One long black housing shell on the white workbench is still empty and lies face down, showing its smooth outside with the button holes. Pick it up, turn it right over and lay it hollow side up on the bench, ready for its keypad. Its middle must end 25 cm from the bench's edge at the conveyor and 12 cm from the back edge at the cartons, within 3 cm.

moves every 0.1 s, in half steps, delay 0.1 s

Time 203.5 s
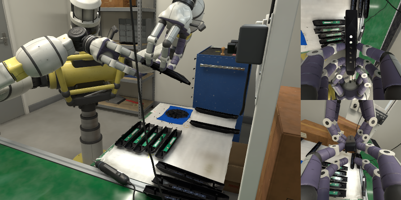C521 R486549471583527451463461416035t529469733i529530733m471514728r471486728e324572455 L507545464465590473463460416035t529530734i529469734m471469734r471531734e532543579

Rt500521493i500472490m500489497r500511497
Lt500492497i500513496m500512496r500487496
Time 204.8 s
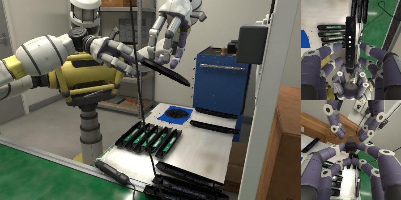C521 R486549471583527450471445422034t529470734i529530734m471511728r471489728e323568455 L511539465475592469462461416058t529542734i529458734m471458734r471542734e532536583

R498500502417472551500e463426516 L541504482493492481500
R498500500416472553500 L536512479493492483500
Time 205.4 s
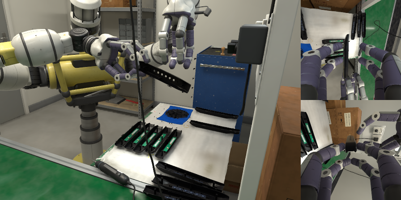C521 R487549471583526451534407508034t529470734i529530734m471511728r471490728e311543462 L523540460494592462462462416058t529542735i529458734m471458735r471542734e535535586

R500500502417472551500e477430533 L489524492
R500500502416472553500 L483530489
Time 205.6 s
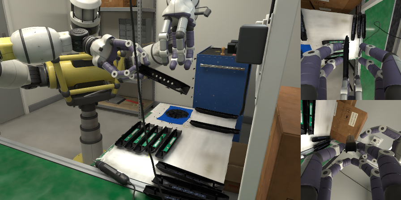C521 R486549471583526450545417532034t529470734i529530734m471511728r471490728e310539463 L522541460494592461462462416058t529542735i529458734m471458735r471542734e535536586

R498498500414472553500 L480538487
R498498500414472553500e483428542 L478540486
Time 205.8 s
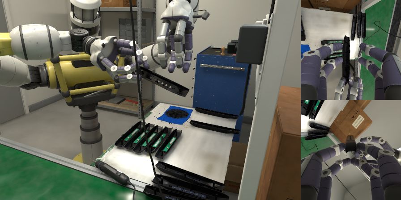C521 R487549471583526451554441560034t530470734i529530734m471511728r471490728e308532467 L521545459494592461462462416058t529542735i529458734m471458735r471542734e536538585

R498498500419474550500 L478542488
R500498502424476546500 L479542491
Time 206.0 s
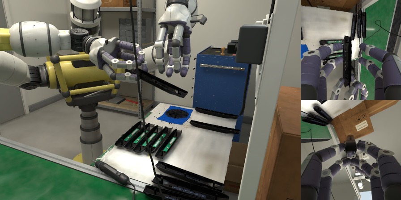C521 R486549471583526451555473579034t530470734i529530734m471511728r471490728e306526471 L519549457494592461462462416058t529542735i529458734m471458735r471542734e537541584

R500500500446484534500e495450534 L485532492e510514504
R500500500471492520500 L491520494e507502507
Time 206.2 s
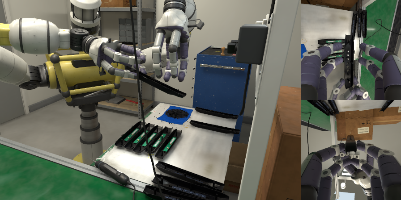C521 R486549471583526451547513587034t530470734i529530734m471511728r471490728e304517476 L516554456495592461462462416058t529542735i529458734m471458735r471542734e539544584

R498498500482494513500 L488508498e502478512
R500500502484496512500 L485508495500502500500e501448531
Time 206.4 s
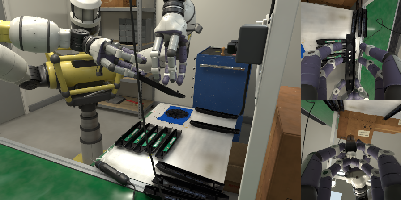C521 R487549471583526451544522587034t530470734i529530734m471511728r471490728e304515477 L515556456495592461462462416059t529542735i529458734m471458735r471542734e539544584

R500500500484496512500 L492512497500500500500e502422551
R500498502489496506500 L502510500e503438545
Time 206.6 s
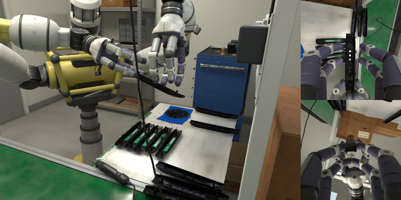C521 R486549471583527451541531586034t530470734i529530734m471511728r471490728e304513479 L513557455495592462461463416059t529542735i529458734m471458735r471542734e538535589

L504510501e506470527
hold
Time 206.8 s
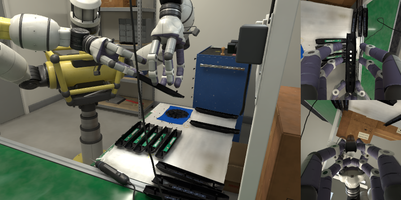C521 R486549471583526451539535585034t530470734i529530734m471511728r471490728e304512480 L513558455495592462461463416059t529542735i529458734m471458735r471542734e539531592

L500506500500500502500
hold
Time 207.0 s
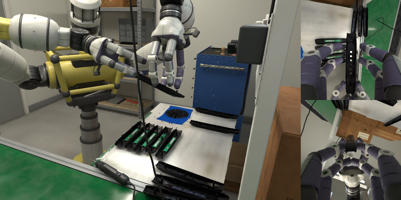C521 R486549471583527451539535585034t530470734i529530734m471511728r471490728e304513480 L513560455495592462461463416059t529542735i529458734m471458735r471542734e539531592

hold
hold
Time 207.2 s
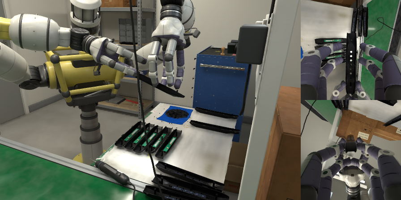C521 R486549471583527451539535585034t530470734i529530734m471511728r471490728e304513480 L513559455494592461462462416059t529542735i529458734m471458735r471542734e539531592

R500502500
Lt500490500i500508501m500510500r500491501
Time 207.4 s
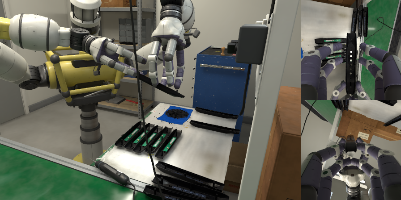C521 R486549471583527451539535585034t530470734i529530734m471511728r471490728e304512480 L513559455494592461462462416059t529542735i529458734m471458735r471542734e539531592

R500500500 L501502494t500487500i500511501m500513500r500489501
L501504492t500487499i500511500m500513499r500488500
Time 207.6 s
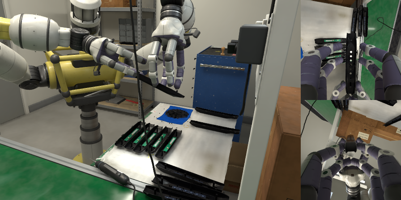C521 R486549471583527451539535585034t530470734i529530734m471511728r471490728e304513480 L513559455494592461462462416050t529537735i529462735m471462735r471538735e539531592

Lt500494500i500506500m500506500r500494500
L498502498t500499500i500501500m500502500r500498500
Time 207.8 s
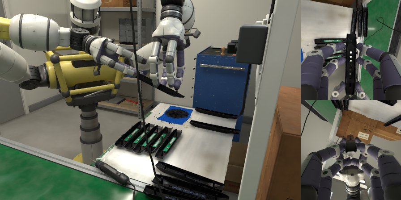C521 R486549471583527451539535585034t530470734i529530734m471511728r471490728e304513480 L514560454494592461462462416037t529530735i529468735m471468735r471533735e539531592

Lt500498499i500505498m500507498r500493498
L500504498t500493497i500512496m500514495r500486495
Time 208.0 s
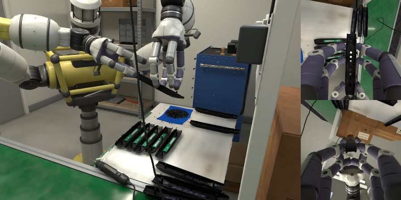C521 R486549471583527451539535585034t530470734i529530734m471511728r471490728e304513480 L514560454494592461462462416033t529528735i529469735m471468735r471532735e539532591

Lt500488495i500518493m500521492r500479492
Lt500489496i500517494m500523492r500477492
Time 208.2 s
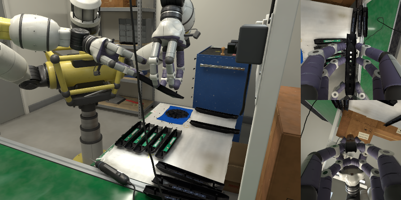C521 R486549471583527451539535585034t530470734i529530734m471511728r471490728e304513480 L513560453494592461462462416021t529523733i529477732m471469735r471531735e539532591

Li500510496r500478492
Lt500499500i500502500m500520493r500480493
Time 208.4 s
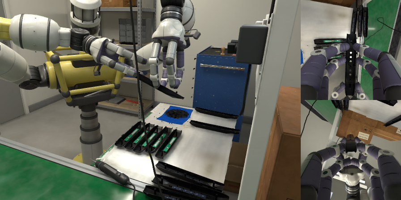C521 R486549471583527451539535585034t530470734i529530734m471511728r471490728e304513480 L514560453494592461462462416003t529516730i529488728m471469734r471531734e539532591

Rt500512496i500482494m500495498r500505498 Lt500512505i500484507m500504500r500496500
R498500502t500502500i500497500m500499500r500501500 Lt500512505m500505500r500495500
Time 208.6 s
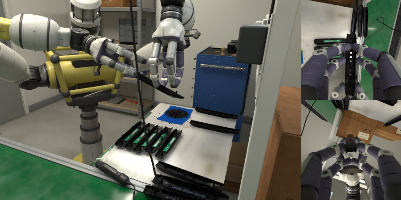C521 R486549471583527451539535585034t530470734i529530734m471511728r471490728e304513480 L514560453494592461462462416000t529515730i529489727m471469734r471531734e539532591

Rt500498500i500502500m500502500r500498500 Lm500506500r500494500
R498498502t500497500i500504500m500504500r500496500 Lm500508499r500493499
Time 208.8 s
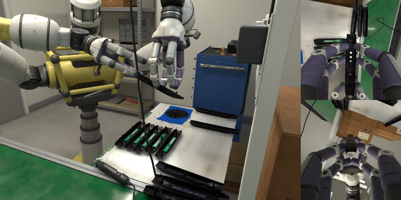C521 R486549471583527451539535585036t530470734i529531735m471511728r471489728e304513480 L514560453494592461462462416022t529525734i529477733m471468735r471532735e539532591

R491496507t500492499i500507499m500513501r500487501 L502502498r500492498
R473492516t500487500i500512500m500523505r500477505 L507508497m500509498r500491498
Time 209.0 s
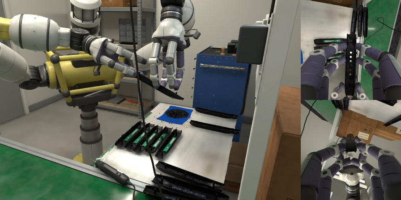C521 R486549471583527451539535585040t530468734i529533735m471513728r471487728e304513480 L514560453494592461462462416028t529527734i529474734m471468736r471532736e539532591

R453484527t500492500i500508500m500523505r500477505 L513518494500502500500m500510497r500490497
R438478535i500504500m500517504r500483504 L522528489499512496500m500511497r500489497
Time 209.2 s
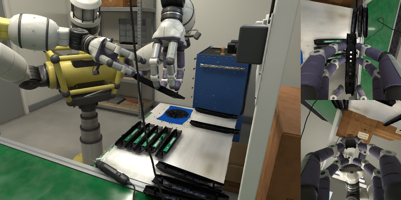C521 R484548473583526451539535585052t530461734i529539734m471523730r471477730e302512480 L514561453494592461462462416028t529527734i529474734m471468736r471531736e539532591

R431478542m500509502r500491502e437484524 L529538486497522491500m500512496r500488497
R426476545m500505501r500495501 L535544483496530489500m500513496
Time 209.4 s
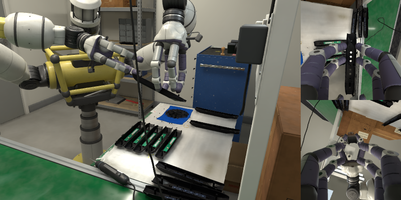C521 R478546476583526451539535585060t530457734i529543734m471537733r471463733e296512481 L516564452494592461459462417028t529527734i529473734m471469736r471531736e540534591

R428476543m500503501r500497501 L539546484496534487500r500487496
R433480538 L541548482496536487500m500514495r500486496
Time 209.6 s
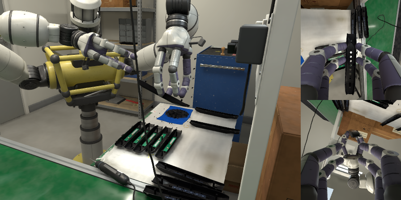C521 R468543482583526451539535585059t530457734i529542734m471541734r471459734e285510485 L521569450493592460445463425028t529527734i529473734m471469736r471531736e543539590

R442482533 L539552482496536485500m500515495r500485495e515528496
R453484529 L539550482496534485500m500516495e511526494
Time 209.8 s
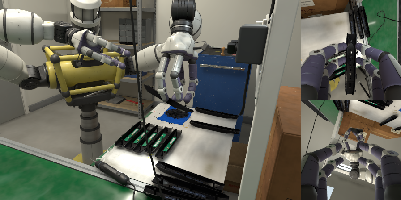C521 R462541485583526451539535585059t530457734i529542734m471542734r471458734e282510486 L524573449492592460437465431028t529527734i529473734m471469736r471531736e544541590

R462488522 L539548482496536485500m500516495r500484495e511530496
R473492514 L540548480496536487500m500517494r500483494e509532493
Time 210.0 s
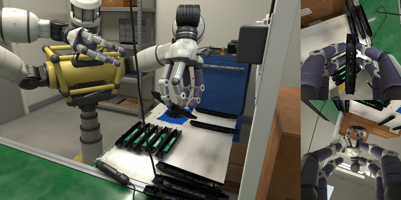C521 R456539489583526451539535585059t530457734i529542734m471542735r471458735e275510488 L529580446492591460424469443028t529527734i529473734m471469736r471531736e545546589

R485496508 L540552480496536485500m500518494r500482494e509534495
R493498505 L537550484496534485500e507530493
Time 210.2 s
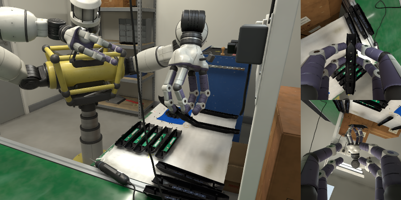C521 R454538490583526451539535585059t530457734i529542734m471542735r471458735e274510489 L533585444490591461416472455028t529527734i529473734m471469736r471531736e546549588

L535554485496536485500m500519493r500481493e509532497
L533556485494536485500m500520493r500480493
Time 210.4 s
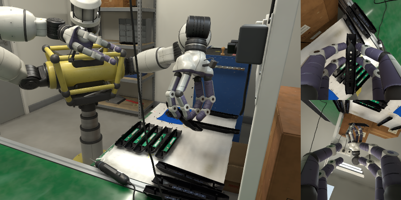C521 R453538491583526451539535585059t530457734i529542734m471542735r471458735e273510489 L536589443490591461410475464028t529527734i529473734m471469736r471531736e546551587

L529558486494536485500m500521493
L524558488496534485500m500522492r500479493
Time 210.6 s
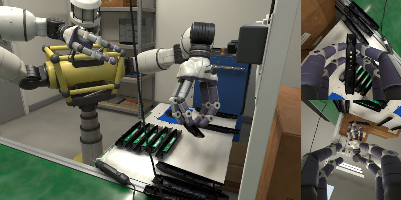C521 R453538491583527451539535585059t530457734i529542734m471542735r471458735e273510489 L540596441489591460404480480028t529527734i529473734m471469736r471531735e548556587

L522560489496534487500
L518564491496536487500m500523492r500478492
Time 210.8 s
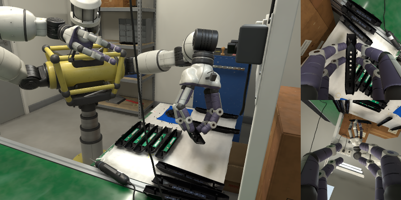C521 R453538491583527451539535585059t530457734i529542734m471542735r471458735e273510489 L542601440489591461402484490028t529527734i529473734m471469736r471531735e548558586

L515564494496536485500m500524491r500477492
L509558495496534485500e511526506
